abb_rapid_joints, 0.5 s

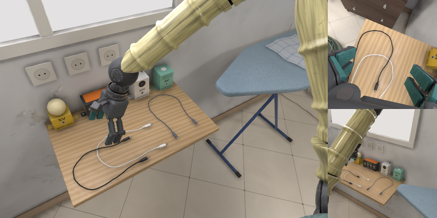R joints 142 21 22 111 -14 -27 121, 720 -93 153, 13 40 -91, 96 -27 1, 112. Torso joints 507. Camera 314 156 752, 38 -56 -73, -79 -61 6
MoveAbsJ [142.2,20.9,21.8,111.5,-14.0,-27.4,121.1], vmax, fine, tool0;
g_MoveTo 111.9;
Set_torso [507.2];

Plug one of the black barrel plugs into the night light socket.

MoveAbsJ [142.1,14.0,17.6,108.7,-24.7,-36.8,133.2], vmax, fine, tool0;
g_MoveTo 112.0;
